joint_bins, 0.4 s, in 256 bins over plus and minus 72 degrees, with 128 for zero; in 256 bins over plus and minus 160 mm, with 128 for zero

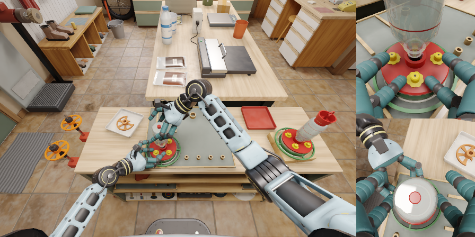R joints 35 4 -36 88 -119 90 -145, 446 80 201, -14 66 -74, 98 21 0, 77, tips 19 -47 131, 19 47 131, -19 33 132, -19 -34 132. L joints -24 21 -13 112 -119 31 -146, 418 98 72, 64 -63 -45, -70 -71 0, 66, tips 19 42 131, 19 -41 131, -19 -21 131, -19 21 131. Torso joints 793. Base. Head 0 53. Camera 125 0 685, 61 0 -80, 0 -100 0

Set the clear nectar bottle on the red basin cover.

126 129 127 128 126 126 128 176 128 128 128 128 128 128 128 128 128 128 128 128 128 128 128 128 128 128 128 152 128 128 128 128 128 128 128 128 128 128 128 128 128 128 128 128 128 128
